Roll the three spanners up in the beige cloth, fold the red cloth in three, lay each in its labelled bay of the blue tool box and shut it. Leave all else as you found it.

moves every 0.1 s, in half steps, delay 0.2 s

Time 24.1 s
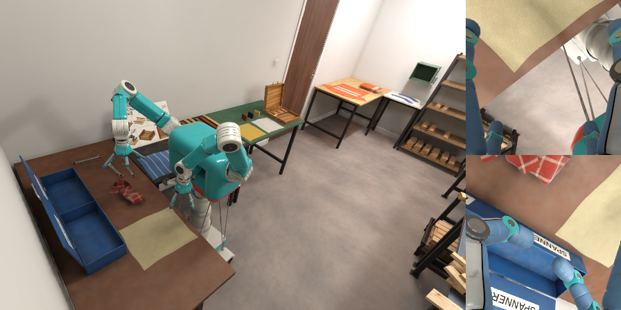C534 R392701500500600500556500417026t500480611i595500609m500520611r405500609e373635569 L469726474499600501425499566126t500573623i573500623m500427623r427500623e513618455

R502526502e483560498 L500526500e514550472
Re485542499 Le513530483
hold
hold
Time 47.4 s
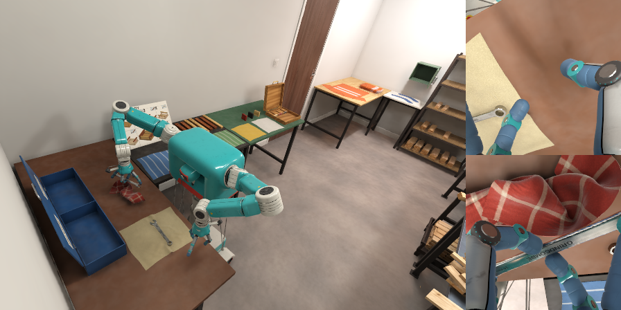C534 R383749523500600501515499599009t500489611i585500617m500512612r417500618e357670588 L497748434500600500590500457045t500529623i596500608m500471623r404500608e559659422

R581498430498530500500
R581500432500528500500t500503499r499500499
R581502430500528500500e533502390
R579506431500524500500e542502394
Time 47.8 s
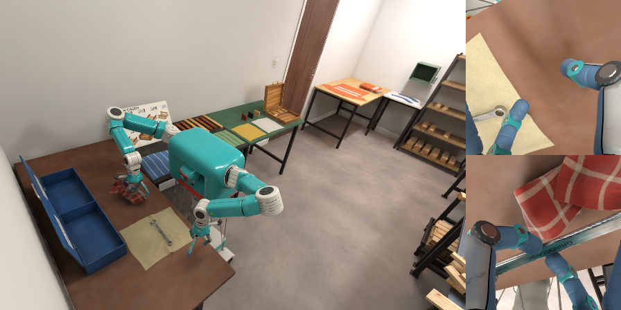C534 R403750506500600501539500592009t500489611i586500616m500512612r414500617e360670557 L497748434500600500591500457045t500529623i596500608m500471623r404500608e559659422

R579508431498516500500e547508401
R579514431498508500500t500504497m500492494r501500501e551518407
R577516431t500505496i498500501m500491493r503500502e558522411
R576518429i496500502m500490492e565522416
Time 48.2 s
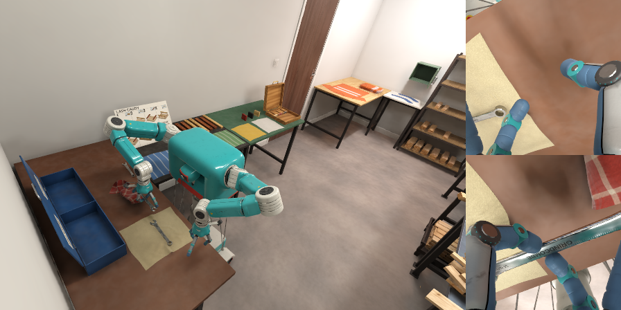C534 R418752492500600501550500587010t500489612i586500616m500512612r414500616e368671540 L497748434500600500591500457045t500529623i596500608m500471623r404500608e559660422

R574520430t500506496i495500503m500489492e569524423 L502498502
R574520430m500488491r503500502
R573520432t500507495i496500502r504500502
R566526440t500505497i496500502m500490493
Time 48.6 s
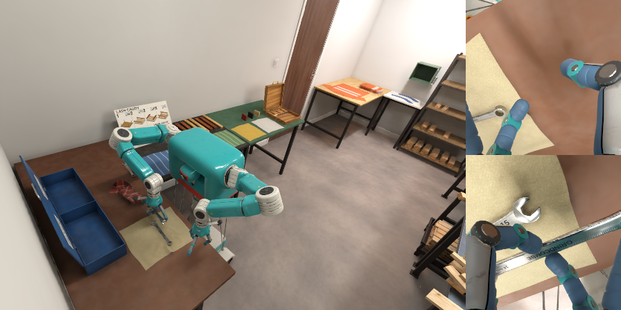C534 R435757477500600501551499586009t500489611i582500618m500512611r416500618e382676521 L497748434500600500590500457045t500529623i596500608m500471623r404500608e559659422

R554532451t500503498i499500500m500493495r501500500
R534538470i503500499r498500499
R517540484i505500498r496500498
R509534494
